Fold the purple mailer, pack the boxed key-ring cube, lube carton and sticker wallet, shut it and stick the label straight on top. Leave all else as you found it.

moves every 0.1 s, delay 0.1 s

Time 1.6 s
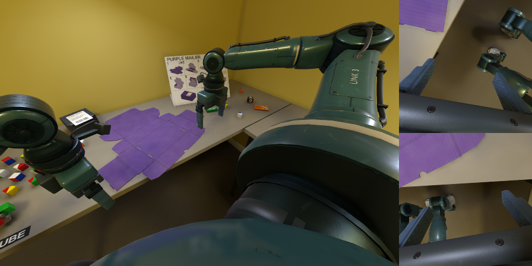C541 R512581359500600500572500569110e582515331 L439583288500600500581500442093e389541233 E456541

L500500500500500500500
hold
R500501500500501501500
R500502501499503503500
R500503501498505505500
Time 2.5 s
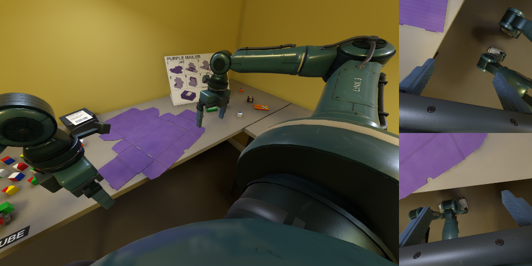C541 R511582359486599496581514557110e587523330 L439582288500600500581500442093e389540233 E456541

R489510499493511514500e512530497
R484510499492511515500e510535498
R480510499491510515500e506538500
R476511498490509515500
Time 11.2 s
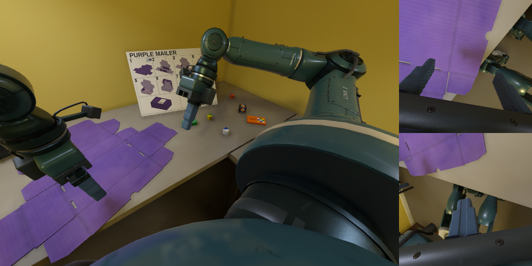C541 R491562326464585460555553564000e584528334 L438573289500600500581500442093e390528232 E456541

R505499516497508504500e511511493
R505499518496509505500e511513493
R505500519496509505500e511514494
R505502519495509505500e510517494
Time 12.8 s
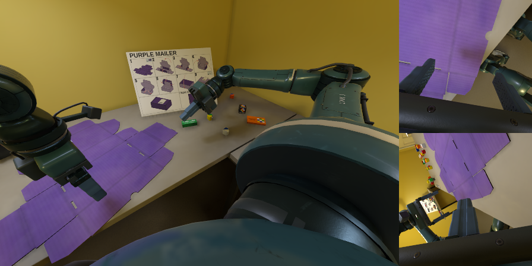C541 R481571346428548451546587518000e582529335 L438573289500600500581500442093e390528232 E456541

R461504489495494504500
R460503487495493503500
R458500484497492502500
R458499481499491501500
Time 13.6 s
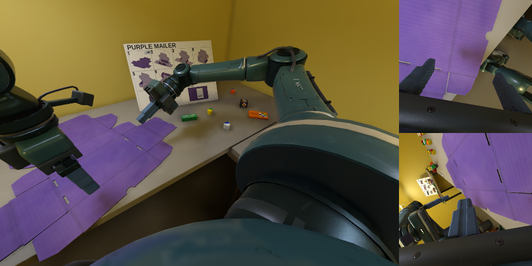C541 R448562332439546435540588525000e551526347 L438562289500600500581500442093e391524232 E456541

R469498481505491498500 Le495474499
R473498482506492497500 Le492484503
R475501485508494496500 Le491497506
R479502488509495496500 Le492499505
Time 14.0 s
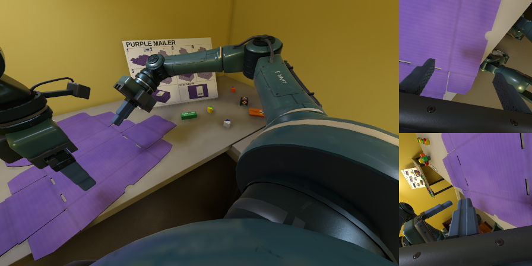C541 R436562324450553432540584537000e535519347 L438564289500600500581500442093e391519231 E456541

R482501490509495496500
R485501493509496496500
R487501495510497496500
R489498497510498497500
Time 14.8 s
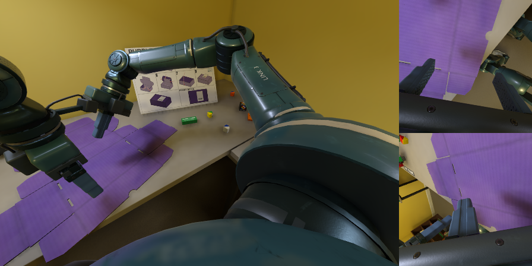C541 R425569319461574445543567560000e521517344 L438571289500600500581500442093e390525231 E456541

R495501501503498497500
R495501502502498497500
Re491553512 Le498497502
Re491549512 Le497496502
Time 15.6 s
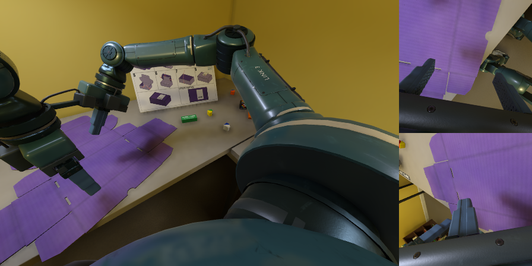C541 R425565320461576448543565563000e522517344 L438566289500600500581500442093e391522231 E456541

Re491545512 Le496499503
Le496499503
Le496498503
R500500500500500500500
R500499500
R500496500e500496500 L500501500e499499500
R500492500e500492500 Le499497500
R500488500e500487500 Le498494500
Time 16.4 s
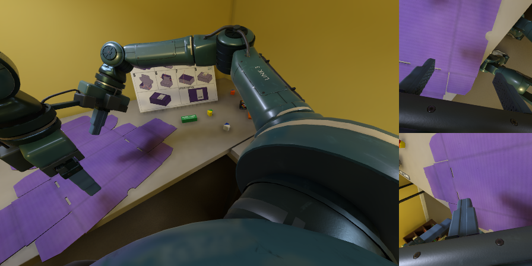C541 R425565320461576448543565563000e522516344 L438567289500600500581500442093e391522231 E456541

R500486500e500485500 Le498493500
R500483500e500482500 Le498491501
R500481500e500481500 Le498491501
R500479500e500480500 Le498490501
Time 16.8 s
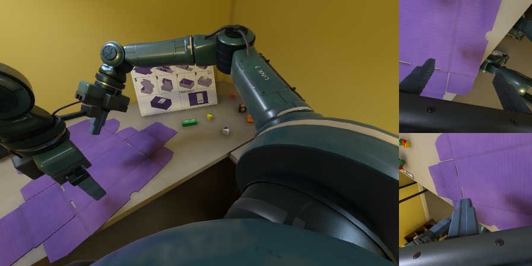C541 R425565320461576448543565563000e522516344 L438574289500600500581500442093e390525231 E456541

R500479500e500480500 Le498490500
R500480500e500480500 Le498490500
R500482500e500481500 Le499490501
R500484500e500483500 Le499491501
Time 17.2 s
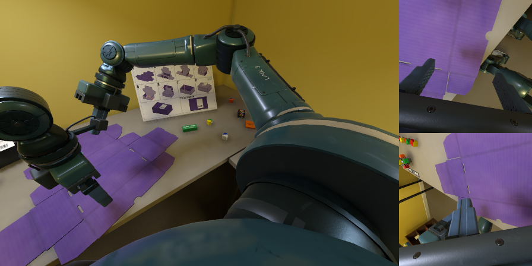C541 R425564320461576448543565563000e522516344 L438582289500600500581500442093e389529231 E456541

R500488500e500487500 L500499500e499493500
R500491500e500490500 Le499495500
R500494500e500494500
hold
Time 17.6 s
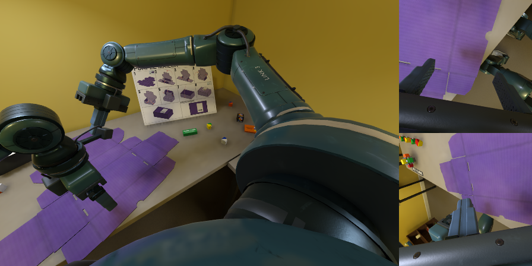C541 R425565320461576448543565563000e522517344 L438588289500600500581500442093e389532232 E456541

hold
hold
hold
R505503497499509502500
R510506495498518503500e530490502
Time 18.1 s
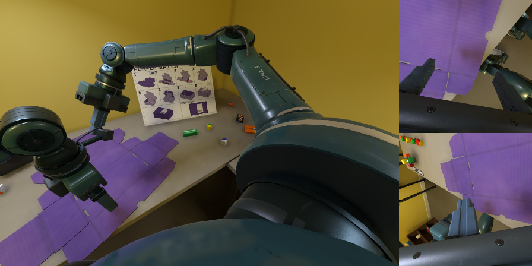C541 R425565320460576448543565562000e524516344 L438588289500600500581500442093e389532232 E456541

R515507494497522504500
R516507495497522503500
R519509497497522503500
R521508499498522502500
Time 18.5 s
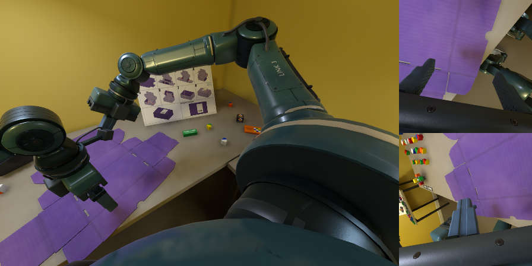C541 R431568318443572461557569544000e538511344 L438588289500600500581500442093e389532232 E456541

R526507501498522501500
R531507503499522500500
R539507506499522499500
R546507510500521498500e524454463
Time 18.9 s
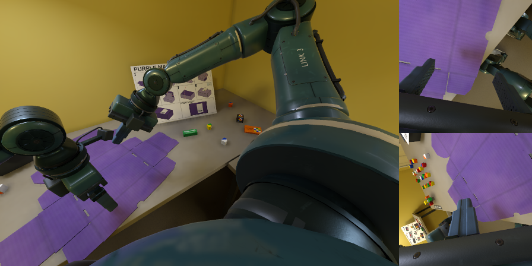C541 R443571318432571480567571523000e550498336 L438588289500600500581500442093e389532232 E456541

R551506515502516496500e530465465
R554503519503511495500e541484472
R555501522505504495500e557510484
R553499523507498496500
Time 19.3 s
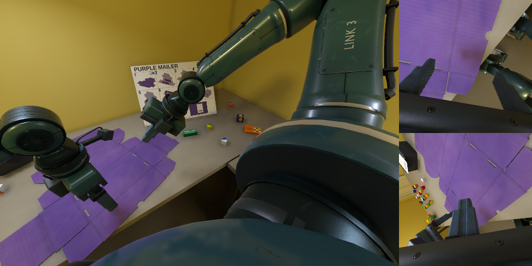C541 R464573325433574496573567510000e567491324 L438588289500600500581500442093e389532232 E456541

R544497519510491500500
R533496513512486504500e557551490
R520496505512484508500e541546491
R509495500511484511500e529540493
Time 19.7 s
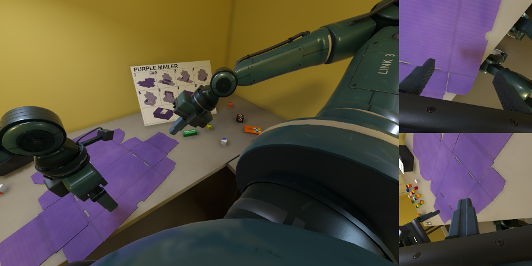C541 R481571332430572498568567529000e591511321 L438588289500600500581500442093e389532232 E456541

R499495496509484513500 L500500500
R494496493508485514500
R490497491507485515500
R487497489506485516500
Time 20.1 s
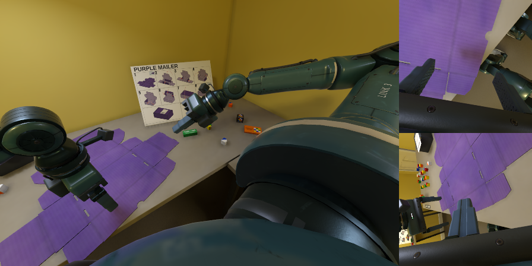C541 R480569330419558489545573551000e597525321 L438588289500600500581500442093e389532232 E456541

R482498488504485517500
R478500488502485517500
R471506487497485514500
R465512489491486509500
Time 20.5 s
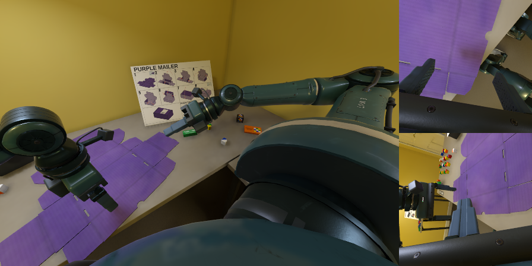C541 R472569325411538473515578560000e592540328 L438588289500600500581500442093e389532232 E456541

R459518492487488499500
R457521496487491490500
R457520498491493483500
R459519499495493479500
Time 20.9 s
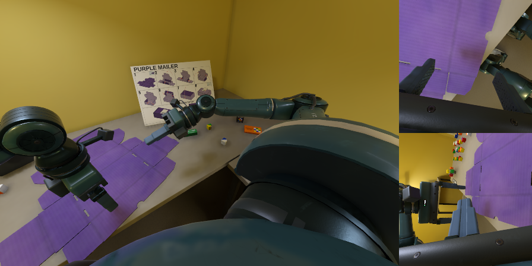C541 R455576322419535453510587547000e571560340 L438588289500600500581500442093e389532232 E456541

R460516499500493478500
R461514499503493478500
R462511499505493479500
R464509499507493480500
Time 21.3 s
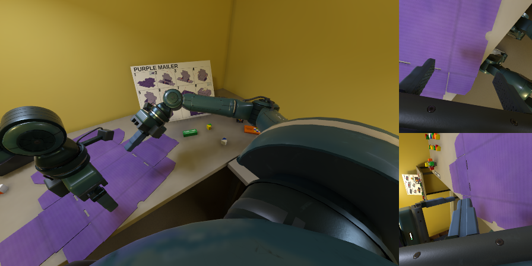C541 R439583322438557445531581549000e543561347 L438588289500600500581500442093e389532232 E456541

R465508499509492481500
R467506499509492483500
R479503499506495489500
hold
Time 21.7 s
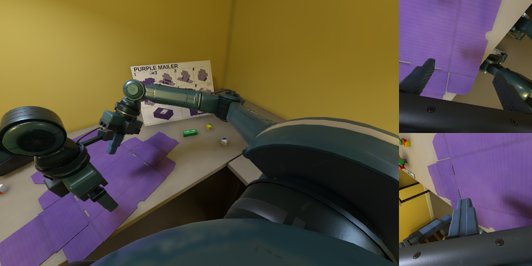C541 R425586321462576447543565562000e518555346 L438588289500600500581500442093e389532232 E456541

hold
hold
E502500
E519501
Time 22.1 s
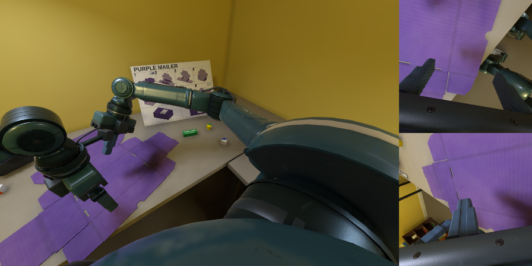C541 R424586321463577448544564563000e518555346 L438588289500600500581500442093e389532232 E456541

E549504
E581507
E602508
E602508
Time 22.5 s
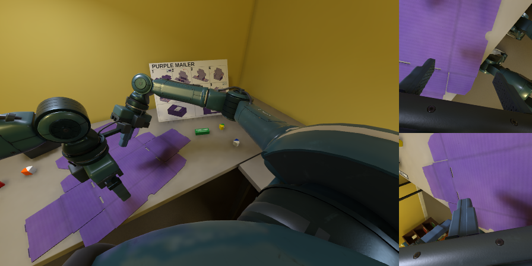C542 R445586335453577456556564552000e542554340 L452588300500600500568500427093e392532255 E468542

E580506
hold
hold
hold
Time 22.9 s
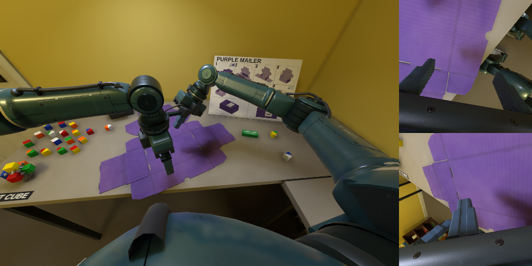C543 R481585348441577474570564532000e575554321 L477587313500600500541500409093e406532288 E487543

hold
hold
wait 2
R503518500 L505518500
R506536501e505513496 L509536500
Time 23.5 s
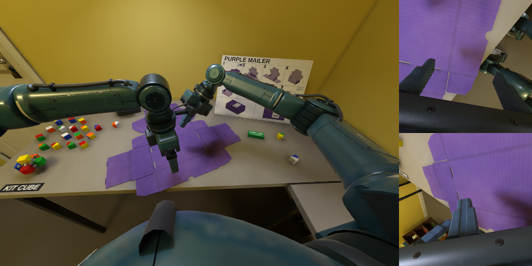C543 R483585348441577474570564531000e577555320 L478587313500600500540500408093e407533290 E487543

R508546501 L508547500501500500500
R507541501 L505543500502500501500
R504526500 L502527499
hold
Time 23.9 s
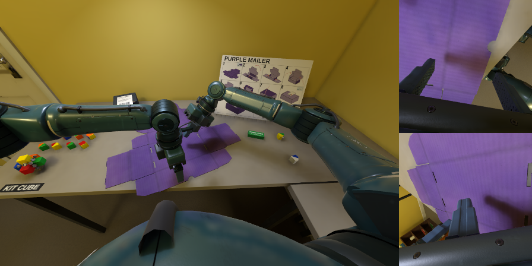C543 R486603348441577474570564531000e578561318 L481605313499600501540502408093e410541292 E487543

R500501500 L500500500
hold
L500500500
hold
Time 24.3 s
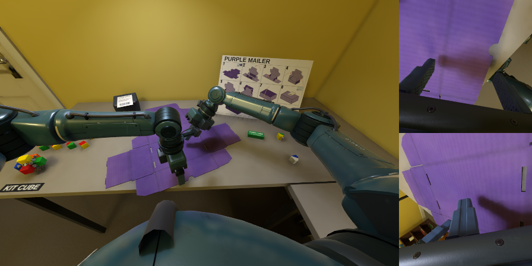C543 R486604348441577474570564531000e578562318 L481606313499600502540502408093e410541292 E487543

L500504500
L499511500
L499515500
L499515500501500500500
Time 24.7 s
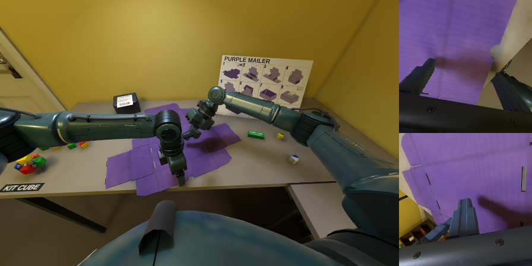C543 R486604348441577474570564531000e578562318 L481610313499600502540502408093e410543292 E487543

L500511500
hold
hold
L500505500499500500487
hold
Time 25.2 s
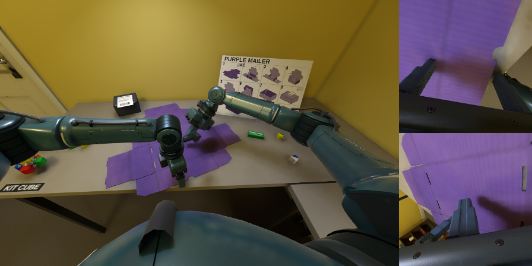C543 R486604348441577475570564531000e578562318 L481611313499600503540503408093e410544292 E487543

hold
hold
hold
L500506499
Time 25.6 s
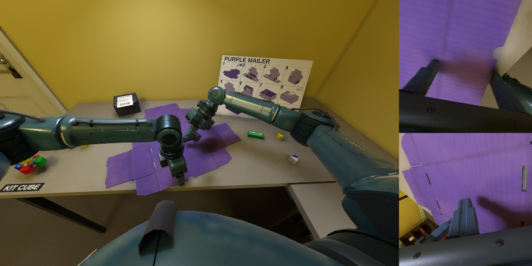C543 R486604348441577475570564531000e578562318 L481611313499600503540503408082e410544292 E487543

L500508500498500499500
L500509500
R500500501 L500510500497500499500
L500512500
L500513500496500499500
hold
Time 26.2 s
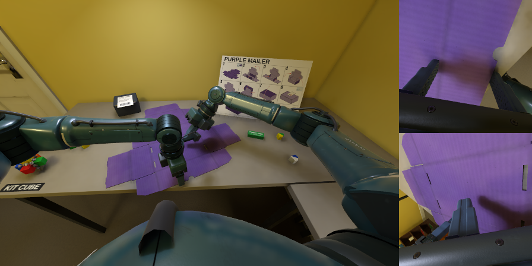C543 R486603348441577475570564531000e578562318 L481611314499600503540503408082e410545292 E487543

hold
L500513500496500498495
hold
hold
hold
L500513500496500499505
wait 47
R500504502 L500512500494500497500
R499506502 L500510500491500496500
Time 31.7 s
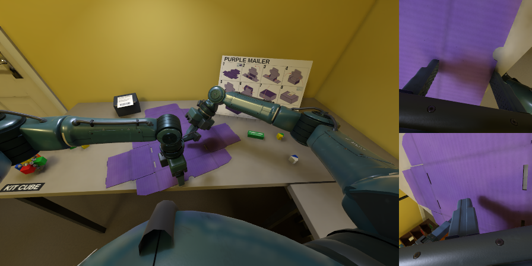C543 R486603349441577475570564531000e578562318 L481611314499600502540502408082e410545292 E487543

R499507502 L500509500487500494500
R499507501 L499507500483500493500e498511498
R500507502 L499506501481500492500e500511499
R500507502 L499506501479500491500
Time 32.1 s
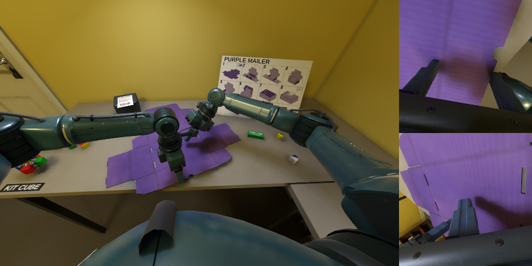C543 R486606349441577475570564531000e578563318 L481609314507599485539484409081e409546292 E487543

R500507502 L499505502477500490500
R499508502 L498505503476500490500
R499508502 L498505503476500490500
R500509501 L498505503477500490500
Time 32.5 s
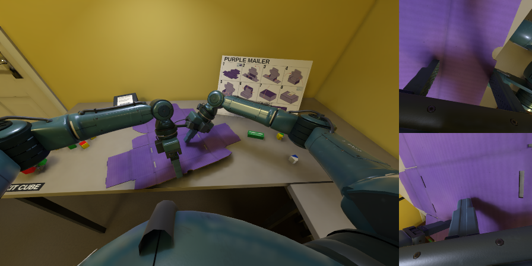C543 R486608349441577475570564531000e577564318 L480606315518589459535455418080e411551292 E487543

R500509501 L498506503478500491500
R500509501 L498507503481500492500
R500509501 L499508502484500493500
R500510501 L499509501488500495500
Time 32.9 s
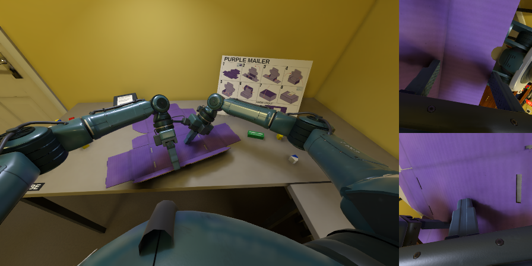C543 R486611349441576475570565531000e577565318 L479603317528573437529432433077e417555294 E487543

R500510501499500499500 L500510500492500497500
hold
hold
L503506493510500505517e486491497
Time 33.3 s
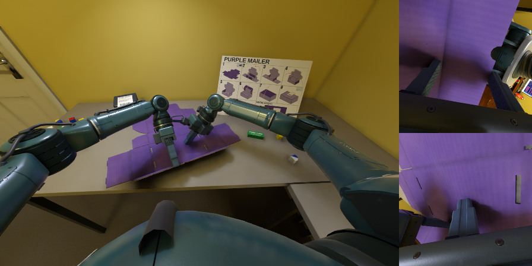C543 R486611349441576474570565531000e577565318 L479603318528571435528429435077e419556294 E487543

L504502489523500511500e473478493
L504505489529500512500e475477493
L502509494528500512500e484479495
L502513496528500512500
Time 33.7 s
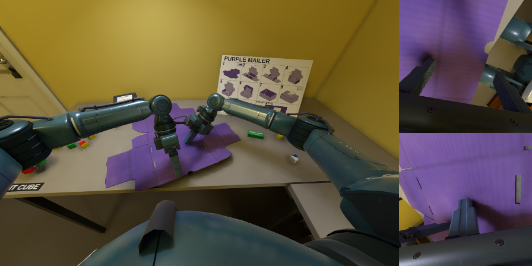C543 R486611349441576474570565530000e577565317 L481604313515593466537463415094e410547292 E487543

L502514498527500511500
R500509501 L501512499522500509500
L500509500516500506500
L500506501508500503500
